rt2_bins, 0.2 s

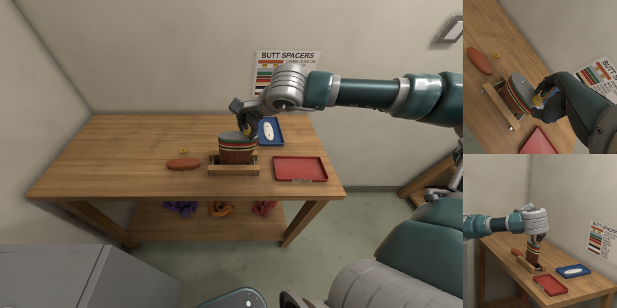R 520 -197 1001, 2 0 -100, 99 11 2, 32, tips 15 23 124, 24 70 125, 6 70 125, -10 41 61, -21 40 55. Base. Head -18 48. Camera 136 -20 1365, 63 -20 -75, -30 -95 1

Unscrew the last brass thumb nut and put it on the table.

0 128 129 128 130 130 60 167 128 128 128 128 128 128 128 128 128 128 126 130 128 127 131 128 128 128 128 128
